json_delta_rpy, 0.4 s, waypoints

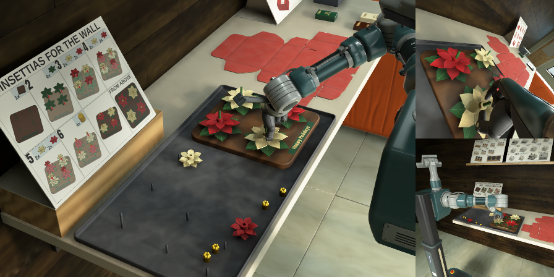R 472 -358 54, 0 -1 -100, 48 -88 0, 14, tips 18 26 107, 18 66 108, 7 44 65, -10 42 58, -22 41 53. Base. Camera 32 806 955, 38 -71 -60, -88 -47 -1

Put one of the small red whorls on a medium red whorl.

{"arm": {"position": {"x": -1.0, "y": 3.4, "z": 27.1}, "rotation": {"roll": 0.0, "pitch": 0.0, "yaw": 0.5}, "grip": 0.15, "thumb": {"thumb_x": -0.4, "thumb_y": -0.2, "thumb_z": -0.4}, "index": {"index_x": -0.4, "index_y": 2.1, "index_z": -0.1}, "middle": {"middle_x": 0.0, "middle_y": -0.4, "middle_z": 7.9}, "ring": {"ring_x": 0.0, "ring_y": -1.8, "ring_z": 6.6}, "little": {"little_x": 1.3, "little_y": -2.7, "little_z": 4.1}}, "base": {"forward": 0.2, "left": -0.1, "turn_left": 0.0}}
